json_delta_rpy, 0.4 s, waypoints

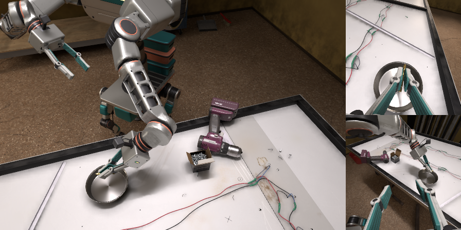R 534 137 304, 10 82 -57, 98 2 19, 66. L 750 380 104, 52 -56 -64, -73 -68 0, 4. Camera 1010 775 844, -60 -31 -74, -46 89 1

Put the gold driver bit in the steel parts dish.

{"right": {"position": {"x": 0.2, "y": 0.0, "z": -0.4}}, "left": {"position": {"x": 5.0, "y": -3.1, "z": -25.3}, "grip": 0.00}}
